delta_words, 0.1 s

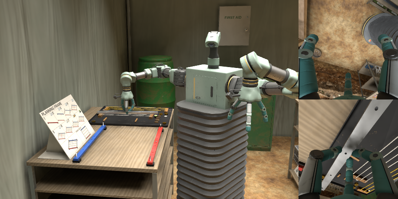R -168 643 2120, 0 100 0, 6 0 100, 23, tips 0 -25 147, 11 12 143, -12 12 143. L 393 415 1190, 0 100 0, -70 0 71, 142, tips 0 82 147, 71 -41 147, -71 -41 147. Base. Camera 743, 0 26 97, 100 2 0

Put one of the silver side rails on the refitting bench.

R right 1 up 3 near 3 tipaway 0 close 15t500514494i496490496m504491497 L right 1 down 2 near 4 tipaway 0 B490490481
